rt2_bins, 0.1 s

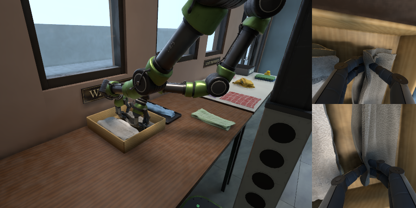R 481 71 34, 4 -17 -98, -2 -99 17, 2, tips 0 -2 144, 12 17 146, -12 17 146. L 650 58 33, 5 -17 -98, -2 -98 17, 4, tips 0 18 143, 12 -3 147, -12 -2 146. Base. Camera -102 675 546, 57 -71 -41, -77 -64 4

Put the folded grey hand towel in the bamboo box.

0 128 128 129 128 128 128 254 128 128 128 128 128 128 128 128 128 128 129 129 128 128 128 255 128 128 128 128 128 128 128 128 128 128 128 128
